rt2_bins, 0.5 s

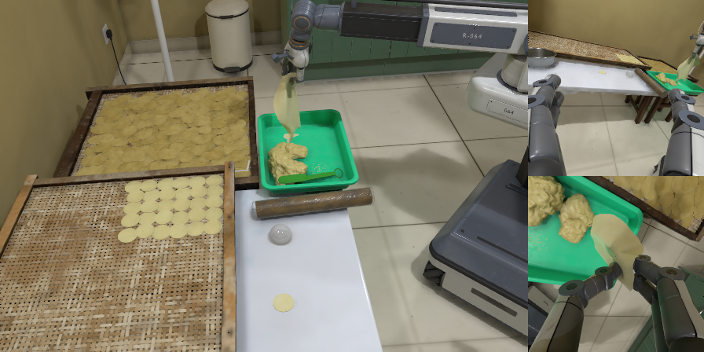R 328 -757 247, -11 -27 -96, -32 -90 29, 0, tips 0 0 144, 12 11 145, -12 11 147. L 504 123 226, 48 -87 -7, -85 -49 18, 126, tips 0 75 145, 12 -74 147, -12 -74 147. Camera 1333 95 1010, -53 -53 -66, -67 74 -5

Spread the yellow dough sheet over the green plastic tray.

0 132 130 126 121 131 40 255 128 128 128 128 128 128 128 128 128 128 128 128 128 128 128 0 128 128 128 128 128 128 128 128 128
